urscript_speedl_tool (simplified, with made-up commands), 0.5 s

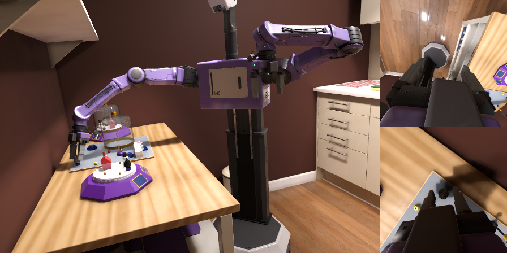R -597 409 1232, -18 93 -32, -87 0 49, 45. L 280 156 1021, 0 100 0, -96 0 -28, 94. Base. Camera 459, -3 24 97, 99 10 0

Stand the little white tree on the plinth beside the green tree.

right: speedl(in_tool([-0.005, 0.000, 0.014, 0.00, 0.00, 0.00]), a=5)
right: rq_move(132)
left: speedl(in_tool([0.000, 0.000, 0.000, 0.00, 0.00, 0.00]), a=5)
left: rq_move(0)
set_base([0.000, 0.000, 0.000])
